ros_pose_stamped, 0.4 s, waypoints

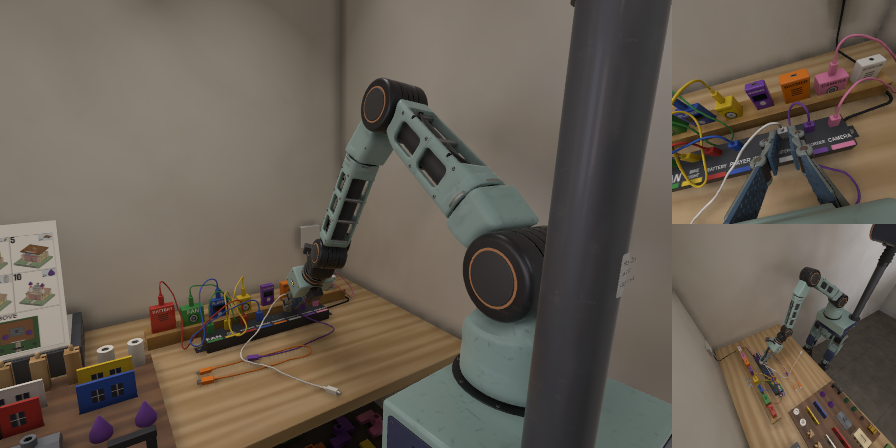R 687 -47 66, 71 -5 -70, -7 -100 0, 16. Camera -192 448 518, 78 -58 -22, -59 -80 0
pose: {position: {x: 0.6874, y: -0.0469, z: 0.0660}, orientation: {x: 0.922, y: -0.031, z: 0.387, w: 0.012}}
gripper: {position: 0.0160}

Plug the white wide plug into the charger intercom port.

pose: {position: {x: 0.6839, y: -0.0470, z: 0.0440}, orientation: {x: 0.923, y: -0.032, z: 0.383, w: 0.011}}
gripper: {position: 0.0003}
